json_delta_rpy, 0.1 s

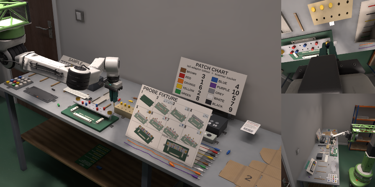R 737 -284 139, 1 -1 -100, 1 -100 1, 11. Base. Camera -480 -1333 1079, 71 50 -49, 59 -81 3

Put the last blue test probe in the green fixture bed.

{"arm": {"position": {"x": -12.3, "y": 15.5, "z": -2.3}, "grip": 0.00}}
